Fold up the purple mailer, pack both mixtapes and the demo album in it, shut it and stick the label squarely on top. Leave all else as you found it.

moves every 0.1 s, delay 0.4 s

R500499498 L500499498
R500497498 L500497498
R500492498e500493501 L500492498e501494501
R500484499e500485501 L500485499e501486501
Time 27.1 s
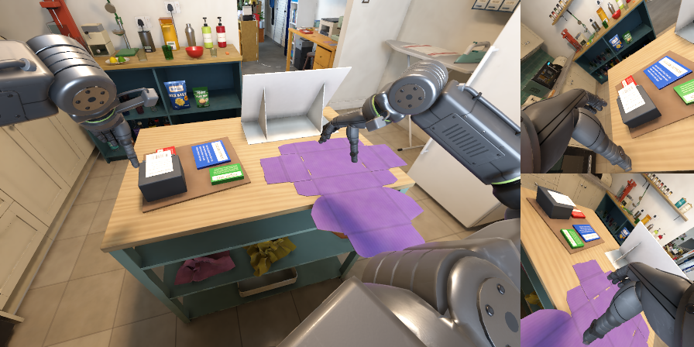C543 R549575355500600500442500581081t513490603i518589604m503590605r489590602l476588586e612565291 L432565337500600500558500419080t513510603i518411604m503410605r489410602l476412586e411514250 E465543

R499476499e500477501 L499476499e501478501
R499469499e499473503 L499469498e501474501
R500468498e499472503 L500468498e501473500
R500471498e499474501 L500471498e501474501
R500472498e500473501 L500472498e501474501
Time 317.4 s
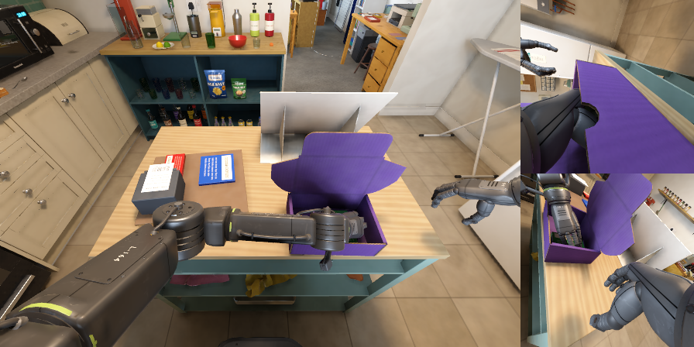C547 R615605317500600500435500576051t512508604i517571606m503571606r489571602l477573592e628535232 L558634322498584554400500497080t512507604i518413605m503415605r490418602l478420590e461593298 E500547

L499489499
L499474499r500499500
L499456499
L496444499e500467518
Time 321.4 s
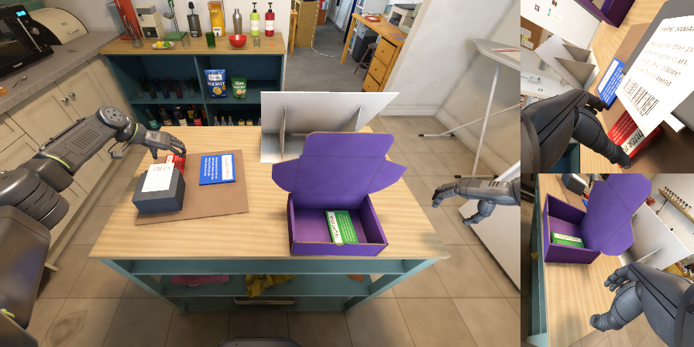C547 R615605317500600500435500576051t512508604i517571606m503571606r489571602l477573592e629535232 L421620382496595530401501486080t512508604i517416606m503413605r489413602l477415587e404568294 E500547

hold
hold
L501500498
hold
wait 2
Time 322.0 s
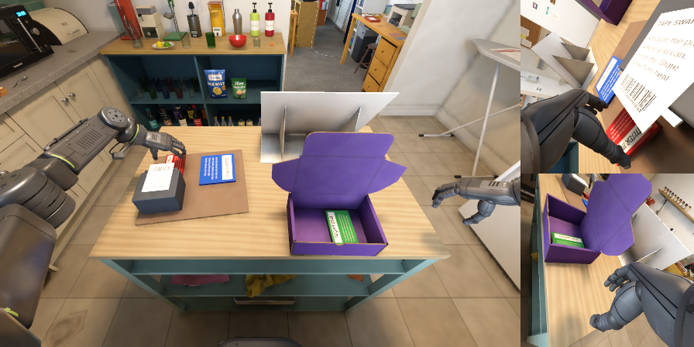C547 R615605317500600500435500576051t512508604i517571606m503571606r489571602l477573592e629535232 L421621382496595530401500486080t512508604i517416606m503413605r489413602l477415587e406569296 E500547

L500502499
L500506499
L500514499
L499521499
L499525499
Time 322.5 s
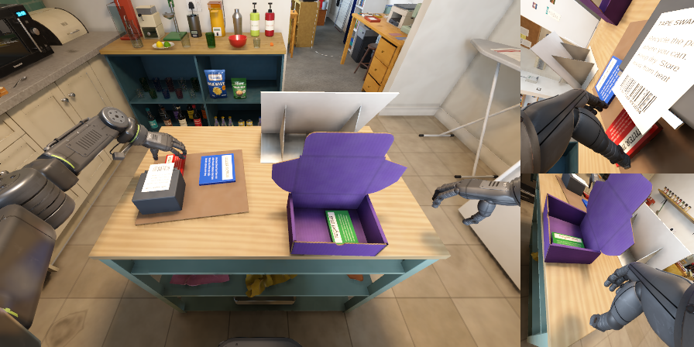C547 R615605317500600500435500576051t512508604i517571606m503571606r489571602l477573592e629535232 L421621382495595530401500486080t512508604i517416606m503413605r489413602l477415587e406569296 E500547

L499525499
L500518499
L500511498
hold
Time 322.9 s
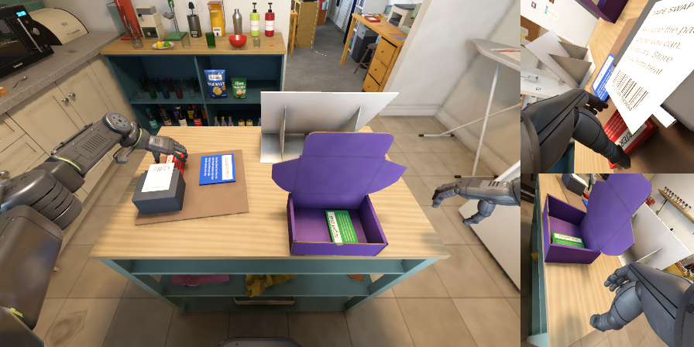C547 R615605317500600500435500576051t512508604i517571606m503571606r489571602l477573592e629535232 L421626382496595530401500486080t512508604i517416606m503413605r489413602l477415587e408571296 E500547

hold
hold
hold
hold
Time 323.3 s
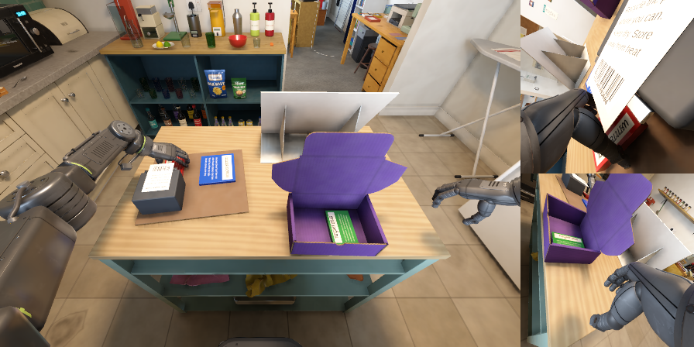C547 R615605317500600500435500576051t512508604i517571606m503571606r489571602l477573592e629535232 L421632382496595530401500486080t512508604i517416606m503413605r489413602l477415587e412574298 E500547

Lt500493500i500502499m500506500r500505500l500504502
Li500508499r500511500
Lt500494500i500502500m500506500l500504502
Lt500499500i500494498m500506500r500505500l500504502
Lt500495501i500496500m500501501r500501500
Lt500487501i500504500m500502500
Lt501478500i500511501m500503500
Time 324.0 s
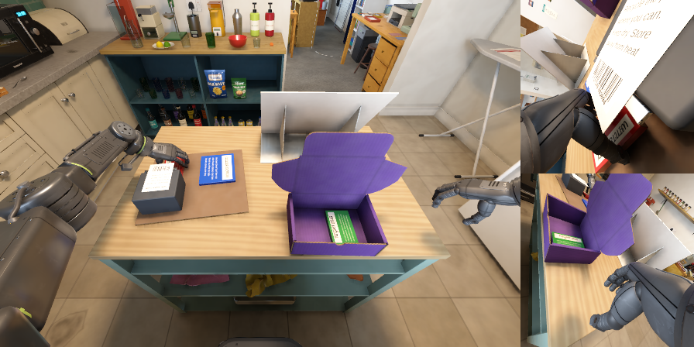C547 R615605317500600500435500576051t512508604i517571606m503571606r489571602l477573592e629535232 L421632382495595530401500486072t513503604i517419607m503418605r490418602l477418589e412574298 E500547

Lt501477499i500511501m500505500r500503500
Li500509501m500508500r500504500l500501500
Lt500479499i500510501m500509500r500505500l500502501
hold
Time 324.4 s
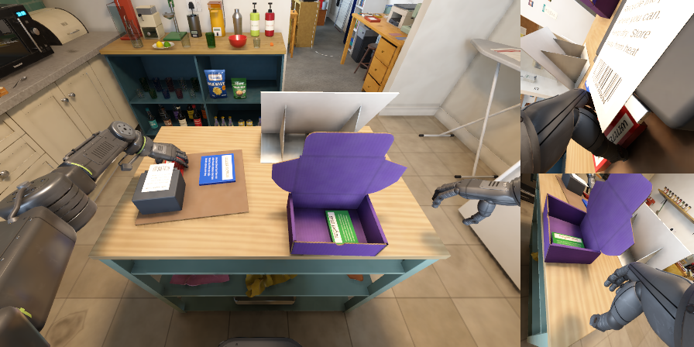C547 R615605317500600500435500576051t512508604i517571606m503571606r489571602l477573592e629535232 L421632382495595530401500486068t513500605i517418606m503421605r489422602l477422591e412574298 E500547

hold
Lr501505500
hold
L499497499
L499492500
L500484502
L501474505
L502465507
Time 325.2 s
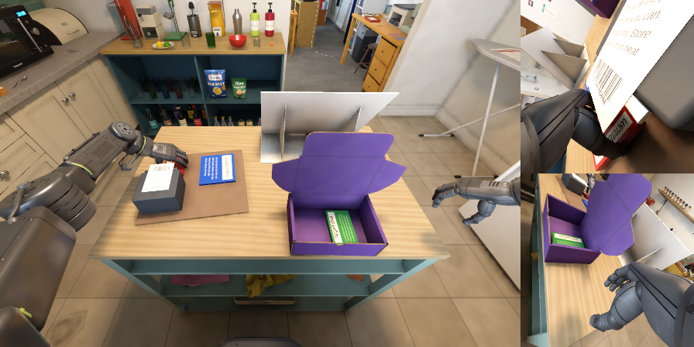C547 R615605317500600500435500576051t512508604i517571606m503571606r489571602l477573592e629535232 L421632382495595530401500486064t513497605i517421606m503421605r489422602l477424591e412574298 E500547

L504457507e501477507
L512453503e490475499
L523453494501501500500e476479490
L535461482
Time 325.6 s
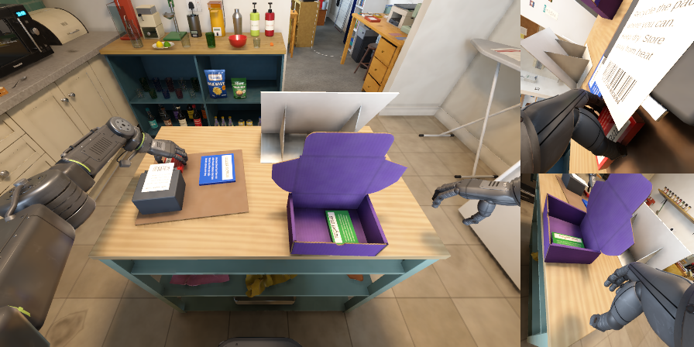C547 R615605317500600500435500576051t512508604i517571606m503571606r489571602l477573592e629535232 L421628383495595530401500486064t513497605i517421606m504421605r490425602l477424591e412572298 E500547

L544472469500502500500
L550483459500503499500
L552492452
L552497448500503499500e476498478
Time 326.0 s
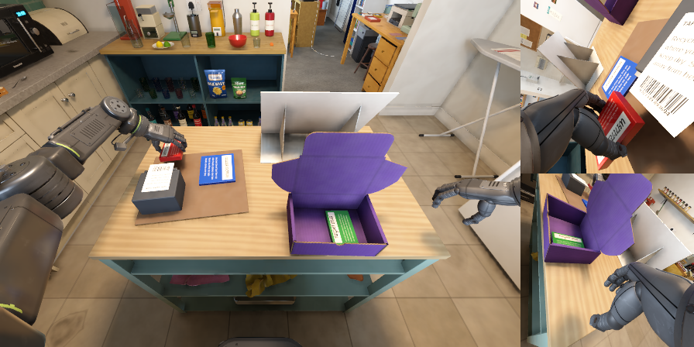C547 R615605317500600500435500576051t512508604i517571606m503571606r489571602l477573592e629535231 L425614385495595530401499486064t513497605i517421606m504421605r490425602l477424591e409564298 E500547

L551500447499503499500e482496483
L551500447499503499500t499479499i500510501e486495486
L551501447499503499500e491496491
L551501447499503499500
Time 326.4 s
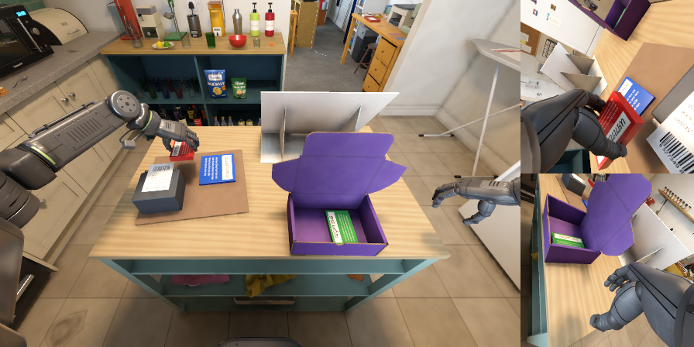C547 R615605317500600500435500576051t512508604i517571606m503571606r489571602l477573592e629535232 L440607375495595531401499488064t513497605i517421606m504421605r490425602l477424591e397562290 E500547

L551500447499503499500
L551500447500503499500
L551500447500503499500
L551500447500503499500
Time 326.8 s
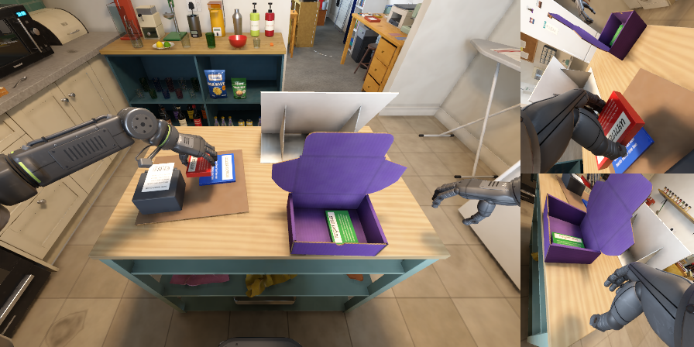C547 R615605317500600500435500576051t512508604i517571606m503571606r489571602l477573592e629535232 L457607358496595531400499491064t513497605i518421606m504421605r490425602l477424591e392561285 E500547

L551500447
L551500448499503499500e520504519
L551500449e527505523
L554500458500503499500e536506528
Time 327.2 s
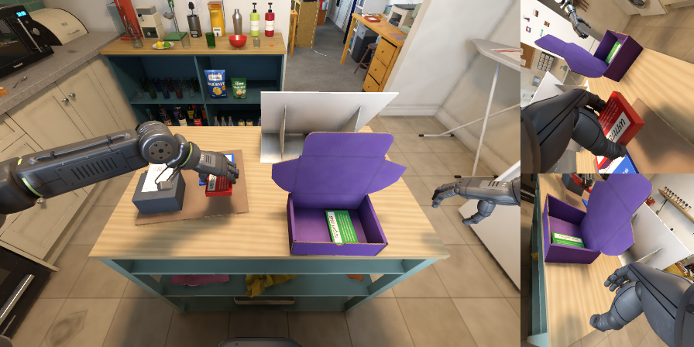C547 R615605317500600500435500576051t512508604i517571606m503571606r489571602l477573592e629535232 L474607341497595531400499493064t512497605i518421606m504421605r490425602l477424591e392560285 E500547

L558500471500503499500
L563501486500503499500
L567501497500503499500
L569503503500503500500
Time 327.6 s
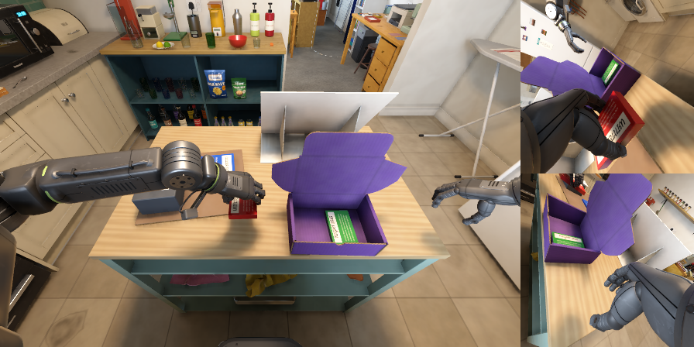C547 R615605317500600500435500576051t512508604i517571606m503571606r489571602l477573592e629535232 L490607326498595531400499496064t512497605i518421606m504421605r490425602l477424591e398562291 E500547

L569505506
L561507506500502499500
L548508505e547505509
L530506504
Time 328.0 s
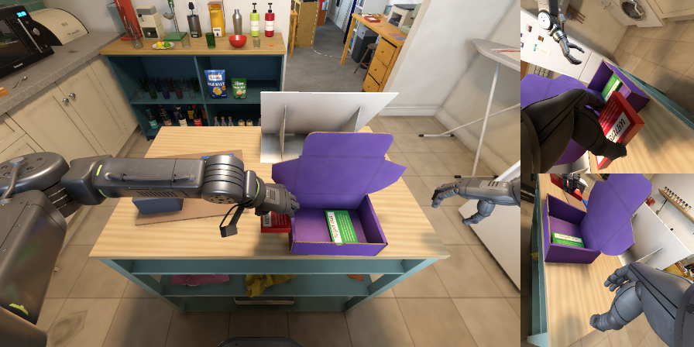C547 R615605318500600500435500576051t512508604i517571606m503571606r489571602l477573592e629535232 L512608318499595531400500499064t512497605i518421606m504421605r490425602l477424591e415565302 E500547

L514503503
hold
hold
Lt501479498r500501501
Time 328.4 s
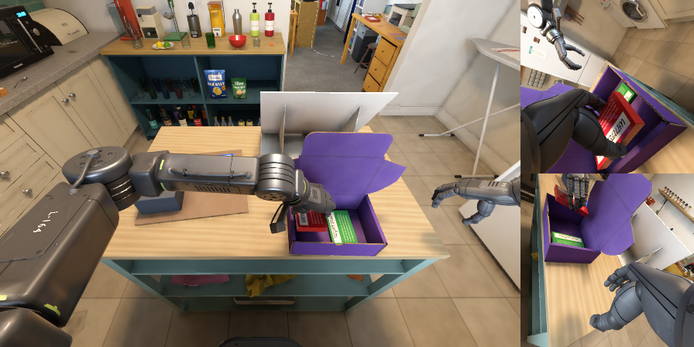C547 R615605317500600500435500576051t512508604i517571606m503571606r489571602l477573592e628535232 L533610320500595530400499502064t512497605i518421606m504421605r490425602l477424591e435567308 E500547

hold
hold
Lt501479499i499511501m500509499r500502500
L499499499
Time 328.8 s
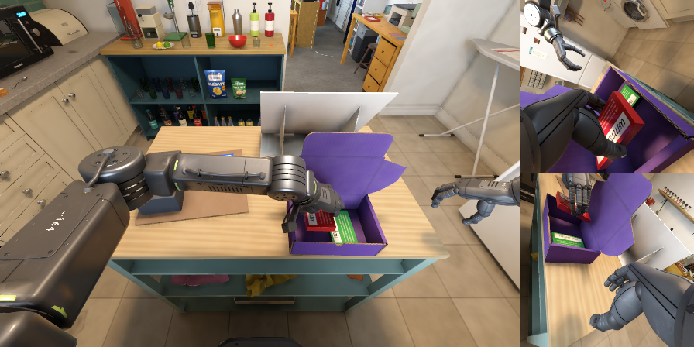C547 R615605317500600500435500576051t512508604i517571606m503571606r489571602l477573592e629535232 L537611321500595530400500502064t512497605i518421606m504421605r490425602l477424591e439567309 E500547

hold
L498499499
hold
hold
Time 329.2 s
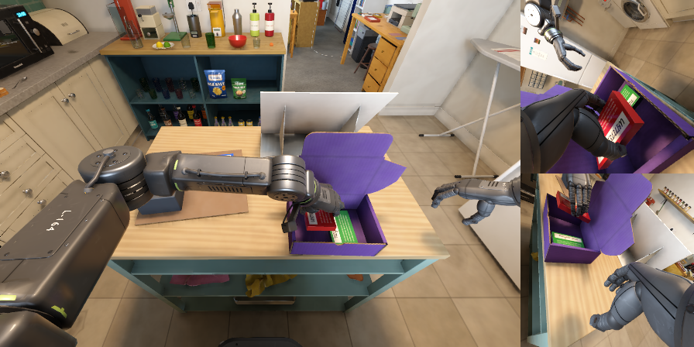C547 R615605317500600500435500576051t512508604i517571606m503571606r489571602l477573592e629535232 L537611321501595530400500502064t513497605i517420606m504421606r490425602l477424591e439567309 E500547

L499499499
hold
hold
L499502499
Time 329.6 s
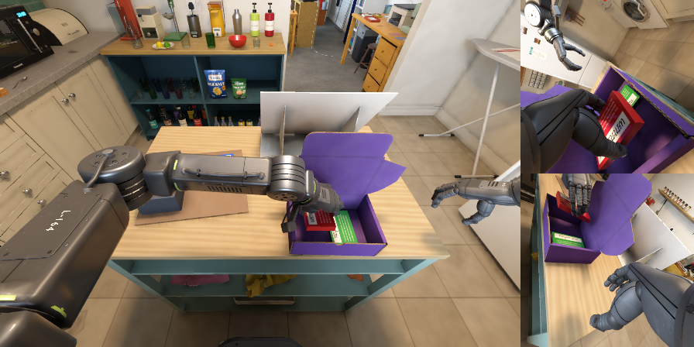C547 R615605317500600500435500576051t512508604i517571606m503571606r489571602l477573592e629535232 L537611321501595530400500502064t513497605i517421606m504421605r489426602l477424591e439567309 E500547

L498507500
L498518500
L497529500
L498539500t499479499i500511501
L498544500
L499540499
L500533498
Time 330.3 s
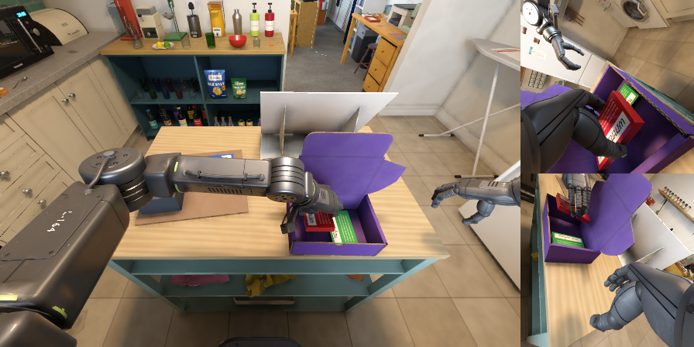C547 R615605317500600500435500576051t512508604i517571606m503571606r489571602l477573592e629535232 L537614321501595531400500502064t513497605i517421606m504421605r489426602l477424591e439569308 E500547

L501522498
L502514498
L502508499
hold
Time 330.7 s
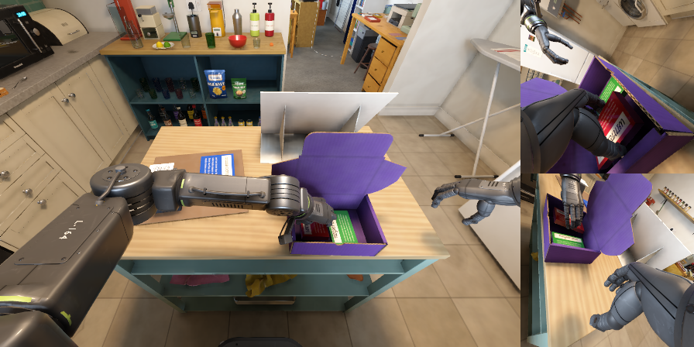C547 R615605317500600500435500576051t512508604i517571606m503571606r489571602l477573592e629535232 L537626321501595530400500502064t513497605i517421606m504421605r489426602l477424591e439577306 E500547

hold
Li500510501r500500501
hold
hold
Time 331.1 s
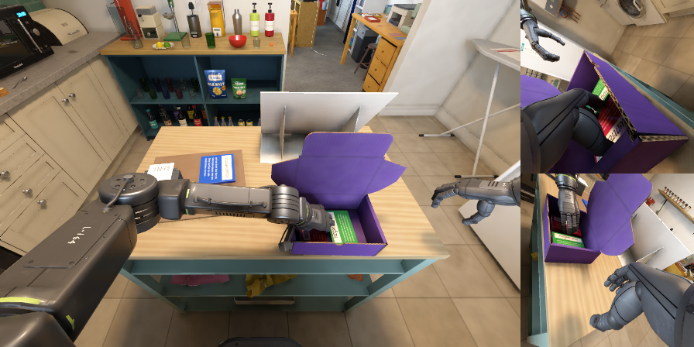C547 R615605317500600500435500576051t512508604i517571606m503571606r489571602l477573592e629535232 L537633321501595531400500502064t513498605i517421606m504421605r489426602l477424591e440580305 E500547

Lt500489500i500505501m500504500
Lt500501500i500501500m500501500r500501500
Li500499500m500499500r500499500l500499500
Lt500502500i500499500m500498500r500498500l500498499
Lt500501500i500498500m500497500r500496500l500497499
Lt500502500i500497500m500497500r500495500l500496499
Lt500503500i500497500m500495500r500493500l499495498
Lm500497500r500493500
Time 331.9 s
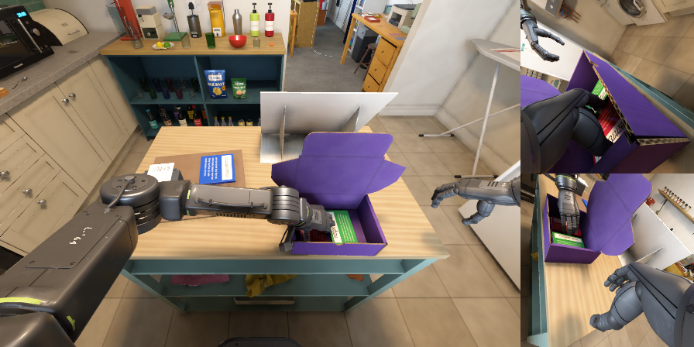C547 R615605318500600500435500576051t512508604i517571606m503571606r489571602l477573592e629535232 L538634321501595531400500502067t513500605i518420606m504420605r489426601l477424591e440581305 E500547

hold
Lm500499500r501500500l500498499
Lr500502500
L500499499
